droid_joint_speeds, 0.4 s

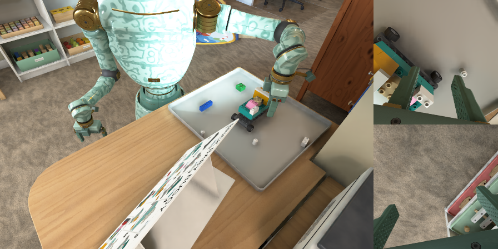R joints 5 -2 11 110 137 124 125, 372 -294 559, 0 0 -100, 0 100 0, 110. L joints 86 77 -57 103 133 -129 -34, 486 457 903, 3 2 -100, 97 -25 2, 46. Torso joints 184. Base. Camera 1057 169 1440, -67 0 -74, -2 100 1

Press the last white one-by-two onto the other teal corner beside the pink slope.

[0.00, 0.00, 0.00, 0.00, 0.00, 0.00, 0.00, 0.00, 0.00, 0.01, -0.09, -0.16, -0.25, 0.20, 0.96, 0.58, 0.000, 0.000, 0.000, 0.000]
